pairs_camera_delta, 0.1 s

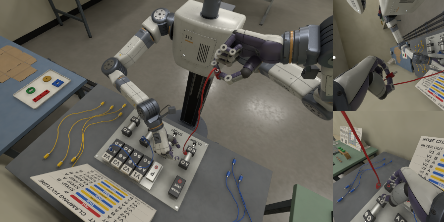R 45 173 730, 61 50 62, -13 83 -54, 21, tips 15 22 124, 15 71 125, 7 43 74, -10 40 66, -21 39 60. L 114 -88 409, -79 54 29, 34 78 -52, 2, tips 20 -33 107, 20 -57 108, 6 -45 62, -10 -43 56, -22 -42 51. Base. Camera 897, 3 -57 -82

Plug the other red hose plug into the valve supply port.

R: position x=+14 y=-1 z=-6 rotation rx=-0.3 ry=+0.2 rz=-0.7 thumb thumb_x=+0 thumb_y=+0 thumb_z=+1 index index_x=+0 index_y=+0 index_z=+0 middle middle_x=+0 middle_y=+0 middle_z=+0 ring ring_x=+0 ring_y=+0 ring_z=-1 little little_x=+1 little_y=+0 little_z=+0 | L: position x=+1 y=+0 z=+0 grip=-2 thumb thumb_x=+0 thumb_y=-11 thumb_z=-5 index index_x=+1 index_y=+11 index_z=-8 middle middle_x=+0 middle_y=+0 middle_z=+0 ring ring_x=+0 ring_y=-1 ring_z=-1 little little_x=+0 little_y=+0 little_z=+0 | base forward=+0 left=+0 turn_left=+0.0
